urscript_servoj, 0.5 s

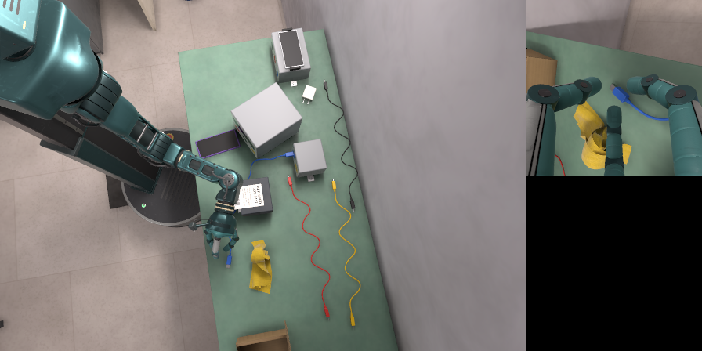R joints 8 4 95 -83 -79 -99, 448 -257 89, 5 -71 -70, -6 70 -71, 33, tips 0 -25 152, 22 12 152, -22 13 152. Torso joints 706. Base. Camera 586 -197 1253, -6 19 -98, 96 29 0
servoj([0.1390, 0.0678, 1.6614, -1.4541, -1.3719, -1.7248])
rq_move(197)
set_thumb([0.000, -0.025, 0.152])
set_index([0.022, 0.012, 0.152])
set_middle([-0.022, 0.013, 0.152])
set_torso([0.706])
set_base([0.000, 0.000, 0.0000])

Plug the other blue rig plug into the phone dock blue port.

servoj([0.0913, 0.0432, 1.5559, -1.4708, -1.3182, -1.5948])
set_index([0.021, 0.013, 0.152])
set_middle([-0.021, 0.013, 0.152])
set_base([0.000, 0.000, 0.0002])
